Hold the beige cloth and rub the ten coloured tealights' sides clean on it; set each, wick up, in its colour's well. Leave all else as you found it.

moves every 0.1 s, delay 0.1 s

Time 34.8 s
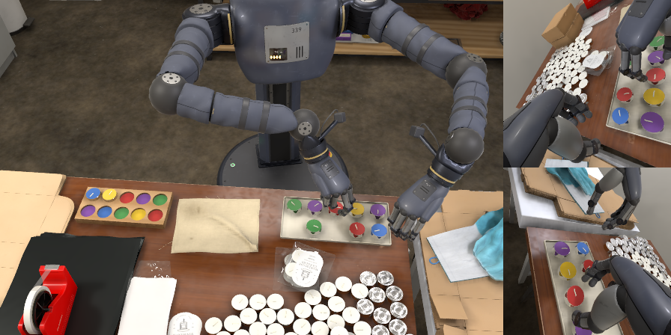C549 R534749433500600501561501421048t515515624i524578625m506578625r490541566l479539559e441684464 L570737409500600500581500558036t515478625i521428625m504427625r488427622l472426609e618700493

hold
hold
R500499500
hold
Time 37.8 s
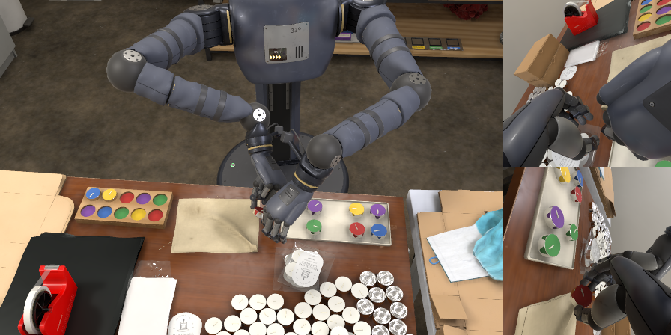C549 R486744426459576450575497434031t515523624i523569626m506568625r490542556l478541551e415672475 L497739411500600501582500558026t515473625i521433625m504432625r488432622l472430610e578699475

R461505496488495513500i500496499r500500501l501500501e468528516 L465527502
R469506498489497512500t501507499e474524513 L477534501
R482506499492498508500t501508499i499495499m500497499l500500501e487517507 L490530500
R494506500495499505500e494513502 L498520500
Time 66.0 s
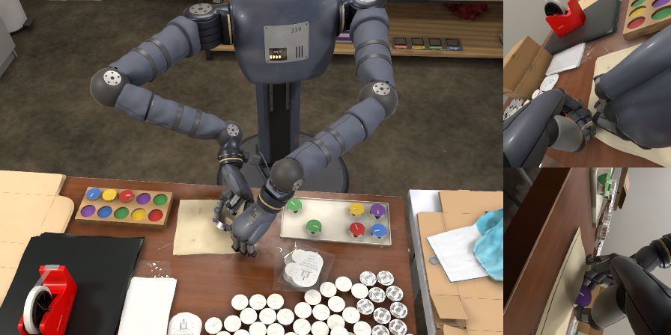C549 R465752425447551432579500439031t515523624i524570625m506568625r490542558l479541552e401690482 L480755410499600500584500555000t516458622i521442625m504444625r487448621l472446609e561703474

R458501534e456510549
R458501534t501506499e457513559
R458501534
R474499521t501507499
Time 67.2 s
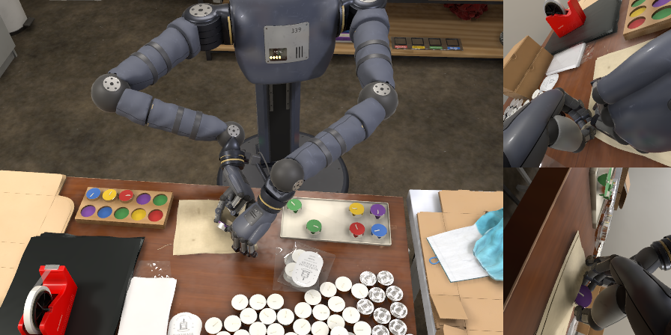C549 R466752424447551433579500438031t514523624i524570626m506568625r490542559l478540554e400695482 L480755410499600500584500555000t516458622i521442625m504444625r487448621l472446609e561703474

R453501537
R453501537501499499500t501506499r500500501
R454501537504499498500l501500501
R461494530507501495500
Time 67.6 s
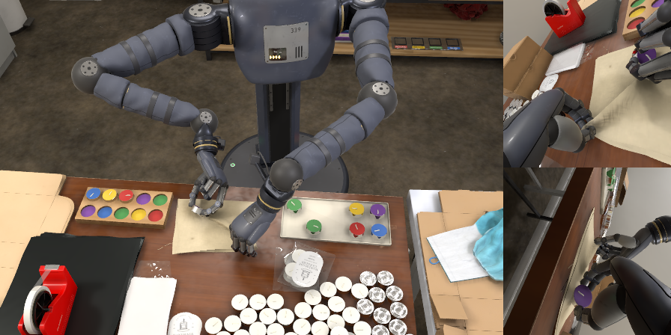C549 R447752438448553432579500439031t515523624i524570626m506568625r490542560l478540554e383695501 L480755411500600500584500555000t516458622i522442625m504444625r487448621l472446609e561703474

R475481516510503491500
R485473504513504488500t500505499
R485476500514503487500
R481485500513503487500
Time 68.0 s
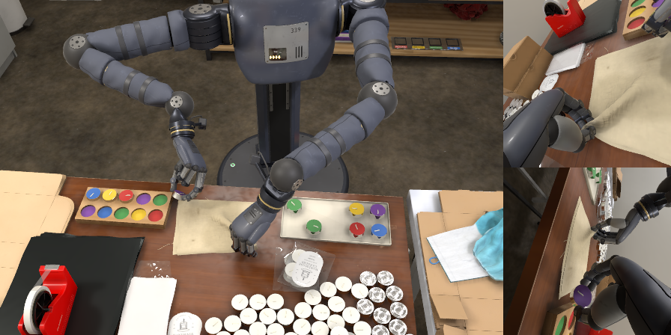C549 R437745444455569444577499436032t515522624i524570626m506568625r490542560l479540555e373693524 L480755411500600500584500555000t516458622i521442625m504444625r487448621l472446609e561703474

R477493501513504487500t500507499
R476497500514504487500r500500499
R477498500514504487500l500500499
R477499500513504487500
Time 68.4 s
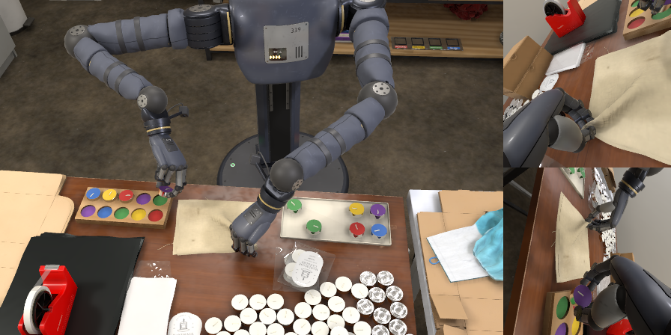C549 R428742445467586462573498432031t515522624i524570626m506568625r490542560l479540555e371694535 L480755410500600500584500555000t516458622i521442625m504444625r487448621l472446609e561703474

R476500501513504487500
R476500501514504487500t500506499
R477500500514503487500
R478503500513503487500l500500501
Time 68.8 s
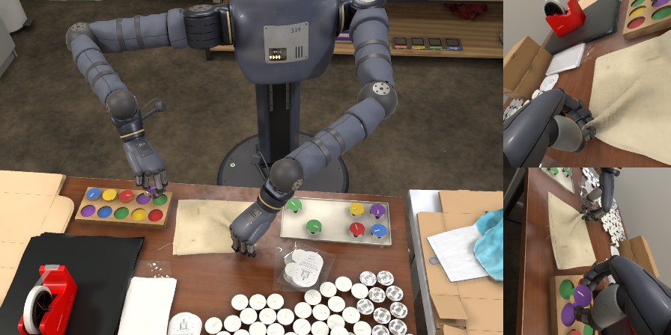C549 R418743446483597482569499427031t515522624i524570626m506568625r490542559l478540554e370694540 L480755411500600500584500555000t516458622i521443625m504444625r487448621l472446609e561703474

R480506500513504487500i500497499r500500501
R486508500511503490500
R494508499506501495500
R499507500t500507499
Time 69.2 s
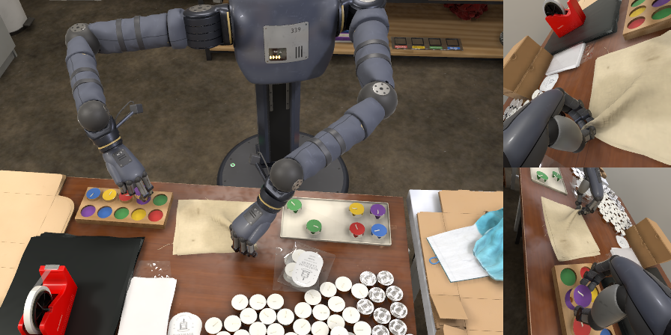C549 R411745446499600499566500425031t515522624i524570625m506568625r490542560l478540555e370694538 L480755410500600500584500555000t516458623i521443625m504444625r487448621l472446609e561703474

Rt501508499i499496499m500496499r500500499l501500499
Rr500500498
Rl500501498
Rl500501499
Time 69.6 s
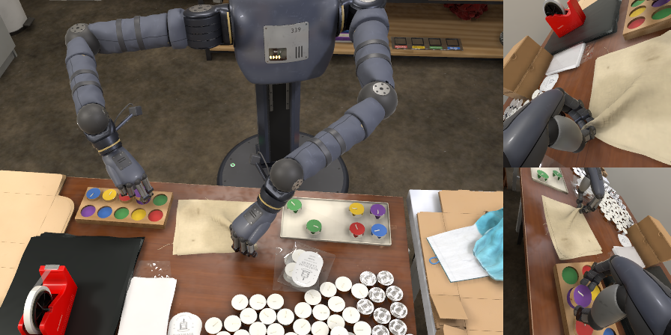C549 R411747446499600500566501425031t515522625i524569625m506568625r490542559l479540554e370694538 L480755410500600500584500555000t516458623i521443625m504444625r487448621l472446609e561703474

Rt500507499i499497500m500497499
hold
R500502499t500506499r500500501l500500501 Lt500491496i499508497m500503498r500499500l500499500
R500505499t500505499i500497499m500498499 Lt500500499i499501499m500498500r500493501l499494500
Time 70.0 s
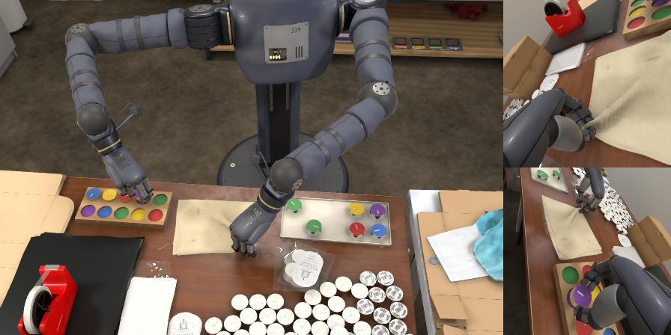C549 R411747446499600500566501425031t515523625i524570626m506568625r490542559l478541553e370694538 L480755410500600500584500555000t516458623i521443625m504444625r487448621l472446609e561703474

R500508499501500500500t500504499i500498499r500500502l501499502 L500500500t499511502i500494500m500491501r501492500l500492500
R500508499m500498500r500499502 Lt499516502i500490500m500489501r500488500l500490500
R501506499t500506499r500499502l501499502 Lt499515502i500489501l500492500
R501504500t500508499i499497500m500497499l500500501 Lt500508501i500491501r500492500l500492500
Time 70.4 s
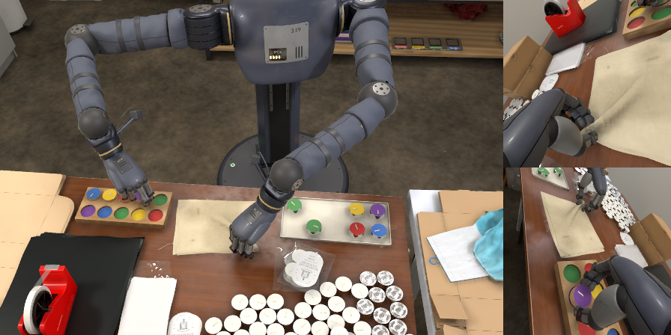C549 R411750446499600501566501425032t515522624i524570625m506568626r490541561l479540555e370694537 L480755411500600500584500555018t515469624i521436625m504435625r488438622l472436609e561703474

R500503501m500496499r500500499l500500499 Lt500504500r500496500
Rr500501498l500501498 Lt500501500i500496500
Rt501506499 Li500498500
Rt501505499i500497499m500497499
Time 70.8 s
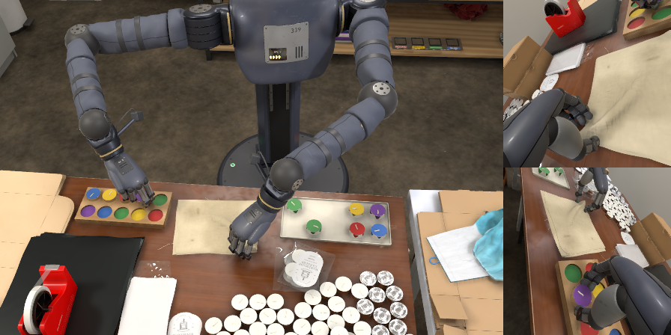C549 R411751446499600501566501425031t515523625i524570626m506568626r490541560l479540554e370694537 L480755411500600500584500555028t515474624i521430625m504432626r488432622l472430609e561703474

hold
Rt500503500i500498500m500498500 Lt500504500i500495500m500495500r500495500l500495500
Rt500501500i499500500m500500501 Li500494500
Rt500499500i500502500m500502500 L500498500t500504500
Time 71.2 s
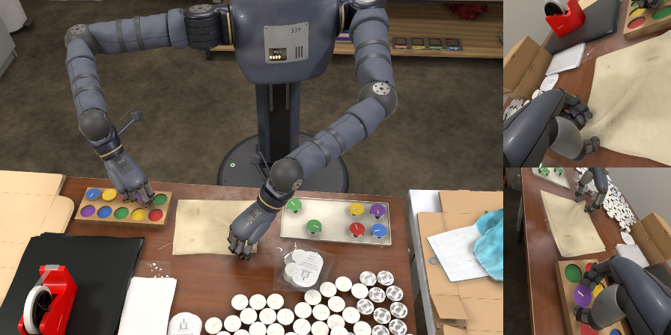C549 R411751446499600501566501425032t515522625i524570626m506568626r490542560l479541554e370694537 L480755411500600500584500555032t515476624i521428625m504430626r488430622l472427609e561703474

Rt500498500i500503500m500503500 L500494500
R501496499t500497500i500504500m500505500 L501490500i500501500
R503486499t500494500i500508500m500510500r500499501l500499501 L502486500i500503500
R513480499500501500500r500500502l500498503 L507483500
